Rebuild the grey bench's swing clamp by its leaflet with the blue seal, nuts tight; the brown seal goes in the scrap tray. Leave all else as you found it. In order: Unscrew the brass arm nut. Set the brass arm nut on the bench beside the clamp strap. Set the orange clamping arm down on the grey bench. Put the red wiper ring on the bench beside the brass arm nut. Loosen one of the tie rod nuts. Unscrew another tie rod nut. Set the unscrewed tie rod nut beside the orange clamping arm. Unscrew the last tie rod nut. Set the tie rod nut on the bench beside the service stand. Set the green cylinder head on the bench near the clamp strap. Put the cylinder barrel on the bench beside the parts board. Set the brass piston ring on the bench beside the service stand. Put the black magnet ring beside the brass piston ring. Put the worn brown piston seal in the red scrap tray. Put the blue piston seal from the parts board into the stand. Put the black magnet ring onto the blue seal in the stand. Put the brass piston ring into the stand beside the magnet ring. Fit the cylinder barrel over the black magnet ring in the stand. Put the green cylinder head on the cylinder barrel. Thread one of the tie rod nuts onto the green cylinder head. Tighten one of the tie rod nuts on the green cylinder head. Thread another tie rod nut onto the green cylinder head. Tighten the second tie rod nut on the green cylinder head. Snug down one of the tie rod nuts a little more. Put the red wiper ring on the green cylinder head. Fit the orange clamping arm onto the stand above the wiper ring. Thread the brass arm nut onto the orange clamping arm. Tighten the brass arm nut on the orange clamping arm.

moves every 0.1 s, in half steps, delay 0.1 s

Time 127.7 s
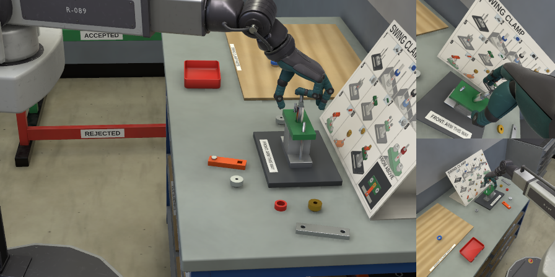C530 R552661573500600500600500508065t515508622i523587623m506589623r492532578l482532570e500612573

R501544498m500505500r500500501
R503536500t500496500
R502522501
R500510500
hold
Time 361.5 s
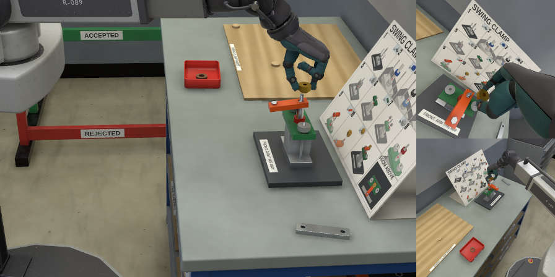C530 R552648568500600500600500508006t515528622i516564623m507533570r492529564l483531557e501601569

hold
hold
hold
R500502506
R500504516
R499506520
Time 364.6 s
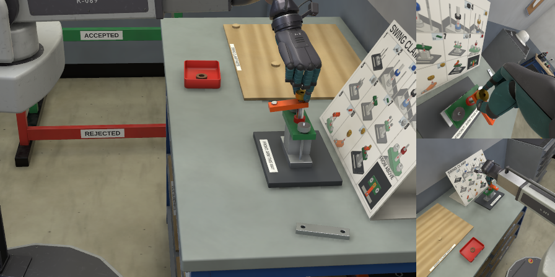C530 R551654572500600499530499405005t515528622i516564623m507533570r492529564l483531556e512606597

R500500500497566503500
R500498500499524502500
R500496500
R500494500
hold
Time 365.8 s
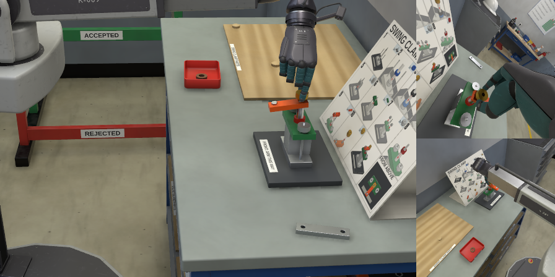C530 R551653572498600498491498400008t516527622i516567623m507533570r491529564l482531556e526605601

R501504508501492498500t500497500i500501500
R502504510503492500500t500494500i500505500m500500504r500500503l500500502
R502506510503492500500t500491500i500508500m500500507l500500509
R501506511503492497500t500489500i500510499m500502512r499501509l500500506
Rt500489500i500512499r499501506l500501509
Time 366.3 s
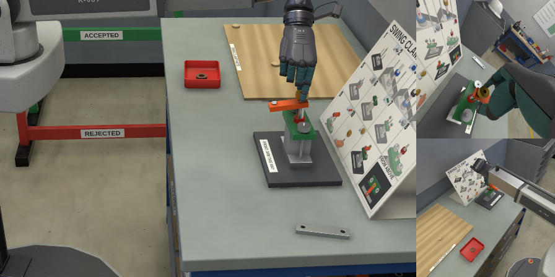C530 R551654575499600499497499400018t515521622i516576623m507532574r492529566l483531559e524606602

Rt500489500i500513498r499501504l500501505
Ri500508499m499502505r500501503l500501505
Rt500497500i500501500m499502504r500501503
Rt500499500r500501503
R501500498i500497501r500501503l500501502
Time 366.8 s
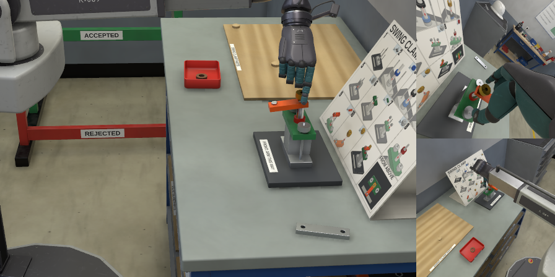C530 R551654576500600500499500400040t515508622i515590622m506535585r492530575l482532567e523606603

Rl500501502
R500500497l500501503
hold
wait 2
R502504510
R499506520
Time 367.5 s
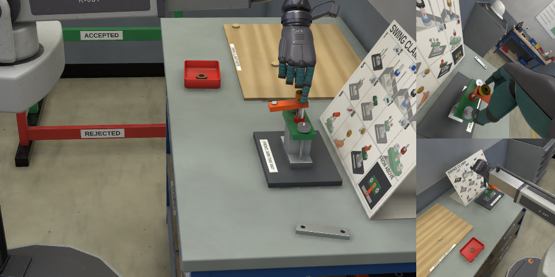C530 R551654576500600500499500400039t515508622i516588623m506536586r492531579l482533570e523606604

R491504516
R484502510
R481500513i499495501
R487500518i499494501
R496502520i499493501
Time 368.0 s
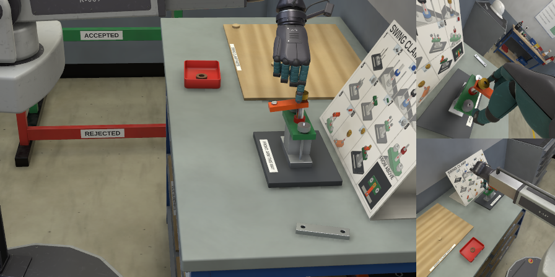C530 R548655579500600500499500400041t515508622i516592622m506536586r492531579l482533570e520606606

R506502521i500492501
R514502520i501491502
R521502515i503491502
R530502508i503491502
R536502502
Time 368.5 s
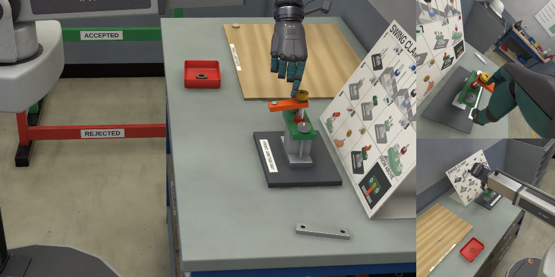C530 R548655584500600500497500400040t515508622i512589622m506536586r492531579l482533570e522607610

R541504495i504492502
R542506488i505492502
R534504482
R521502476i505496501
R507502474i505498501
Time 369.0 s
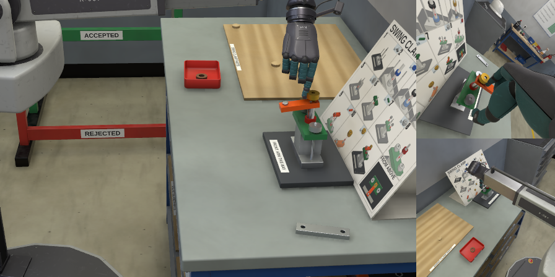C530 R555655582500600500497500400036t515508622i513583623m506536586r492531579l482533570e528606607

R495502478i506500501
R488502487i505504500m500500501
R480502499i503505500
R476500503i500506500
R478500505i497504499
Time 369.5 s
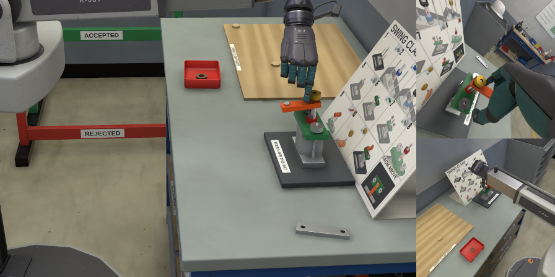C530 R551655579501600500499500400037t515508622i519583623m506536587r492531579l482533570e522606605

R482500508i496503499
R488500514
R496500517
R504500517
R511500515
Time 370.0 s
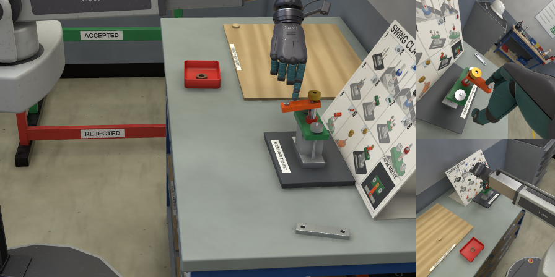C530 R547655582500600500499500400039t515508622i515587623m506536587r492531579l482533570e519606609

R518500513
R522500505
R525500498
R525502492
R523502485
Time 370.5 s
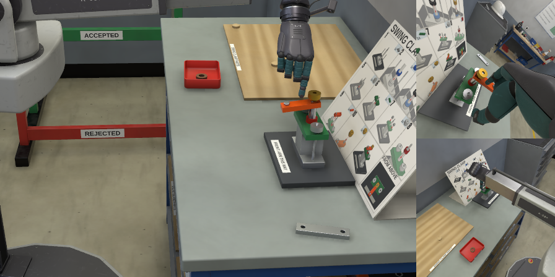C530 R552655585500600500499500400039t515508622i515587623m506536587r492531579l482533570e524606610

R518500479
R516500472500498500500
R509502468i503509500
R499502470i503514499
R486502483i503514499
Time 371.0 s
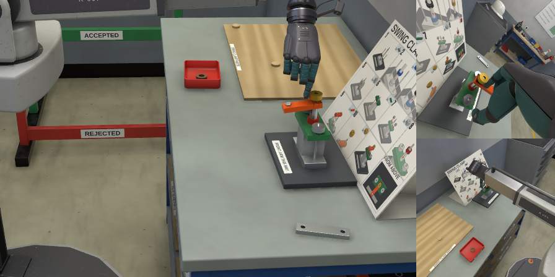C530 R554655579500600500498500400036t515508622i514581623m506536587r492531579l482533570e526606605

R479500497i502508499
R476500503i499500500
R478500505i499496501
R482500508i499495501
R487500515
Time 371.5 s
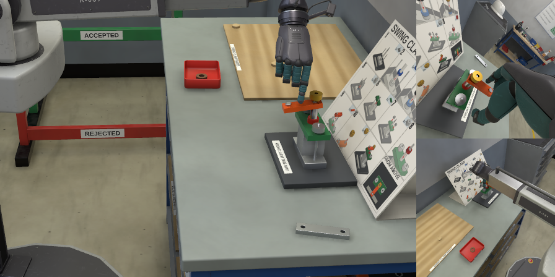C530 R549655579500600500500500400040t515508622i516589622m506536587r492531579l482533570e520606606

R496500517i499499500
R504500517
R512500513
R518500510
R522500505
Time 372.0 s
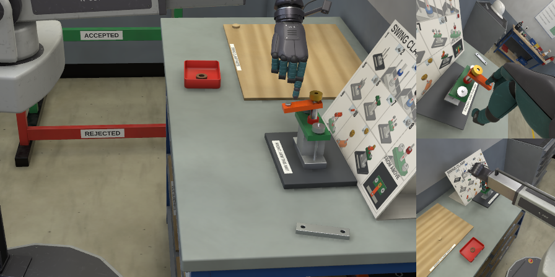C530 R548655584500600500500500400039t515508622i515587623m506536587r492531579l482533570e520606610

R524502500
R525502492
R523500485
R517500480
R512500474
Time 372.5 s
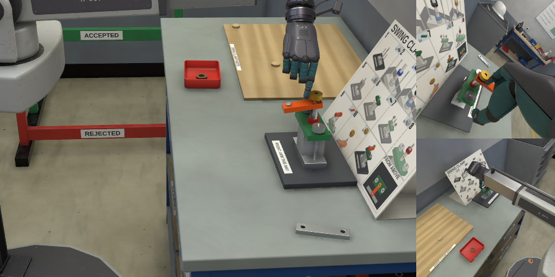C530 R555655583500600500499500400037t515508622i513584623m506536587r492531579l482533570e527606609

R502500470i503505500
R495502472i503510500
R486502483i503513499
R479500497i502509499
R476500503i500501500
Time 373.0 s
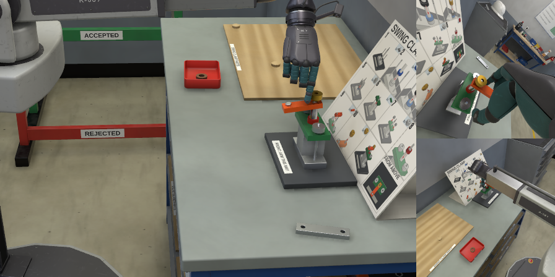C530 R553655578500600500499500400039t515508622i516588623m506536587r492531579l482533570e525606605

R479500506i499498500
R481500510i499496501
R485500514i499498500
R497500516i499499500
R506500518
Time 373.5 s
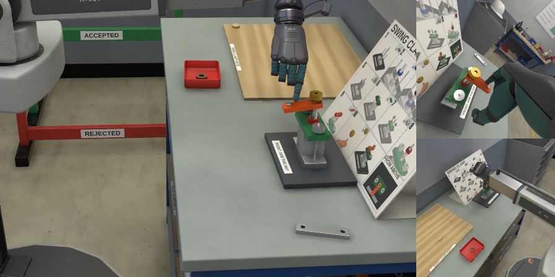C530 R547655581500600500500500400039t515508622i516588623m506536587r492531579l482533570e519607607

R511500515
R518500510
R522500505
R524500500
R525500492
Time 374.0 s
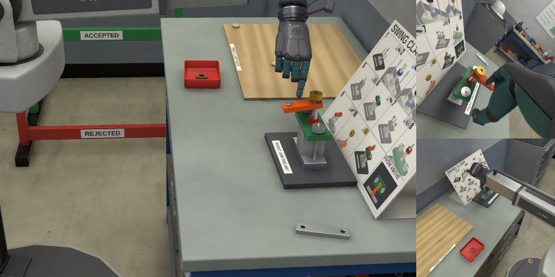C530 R551655585500600500500500400039t515508622i515587622m506536587r492531579l482533570e522606610

R523502485
R517502477
R512500474
R503502471i502506500
R495502472i502512500
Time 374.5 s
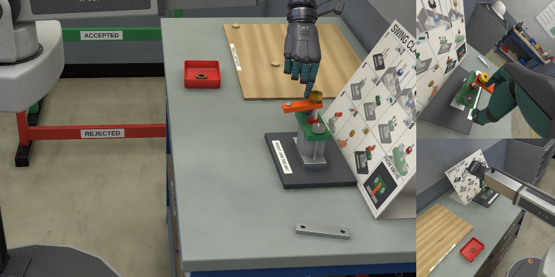C530 R555655581500600500499500400033t515508622i514577623m506536587r492531579l482533570e527606607

R487502481i503514499
R480502493i503509499
R482500487i500501500
R494500476i499497501
R501500480
